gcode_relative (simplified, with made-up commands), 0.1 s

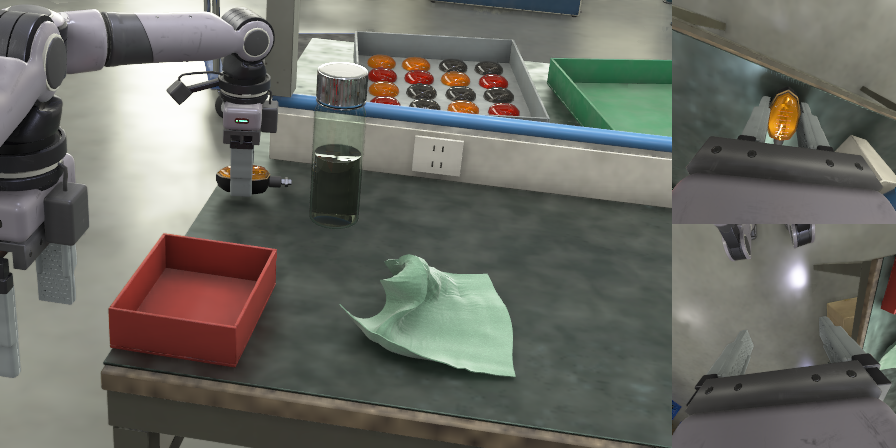R 339 37 978, 0 0 -100, 0 100 0, 94. L 328 739 781, 0 0 -100, -20 98 0, 39. Camera 668 -635 1441, -13 88 -45, 98 18 6

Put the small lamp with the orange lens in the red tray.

T2 G91 G1 X0.1 Y-1.9 Z15.3 A0.0 B0.0 C2.5 S33.3
